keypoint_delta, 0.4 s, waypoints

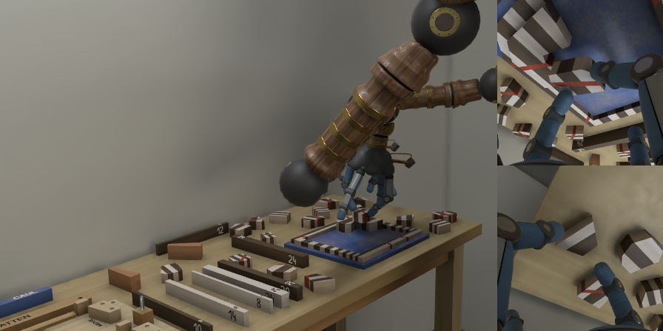R 350 533 2052, 0 100 0, -84 0 -54, 58, tips 0 -39 179, 145 0 158, 0 39 179, -144 0 159. L 296 498 1719, -19 98 6, 78 19 -60, 35, tips 0 29 178, 116 0 176, 0 -26 181, -117 0 177. Base. Camera 590, -1 21 98, 100 4 0

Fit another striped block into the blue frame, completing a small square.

R500500499500500500500500500t500500500i500500500m500499500r498500498 L504510513489496509511501489t500487494i500500500m499525486r500500500 B500500500
